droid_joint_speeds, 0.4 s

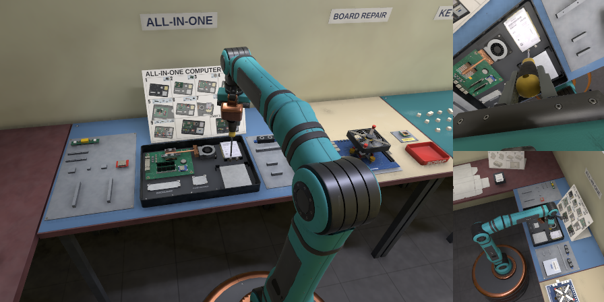R joints -12 -8 102 0 86 -157, 559 108 192, 0 0 -100, -18 -98 0, 31. Camera -293 213 786, 75 -8 -65, -7 -100 3

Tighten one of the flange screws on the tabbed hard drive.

[0.01, 0.00, 0.05, 0.00, -0.04, 0.97, 0.81]
